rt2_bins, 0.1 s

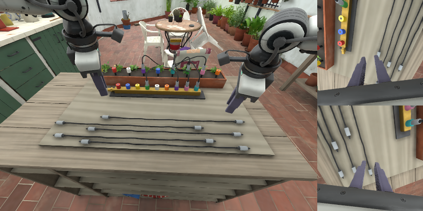R 457 -266 115, 18 -12 -98, 88 -42 21, 25. L 500 203 161, 18 11 -98, -93 -32 -21, 25. Base. Head 0 46. Camera 151 0 434, 70 0 -72, 0 -100 0

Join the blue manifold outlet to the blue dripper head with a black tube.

0 128 119 124 117 135 134 204 123 132 119 140 134 122 204 128 128 128 128 128
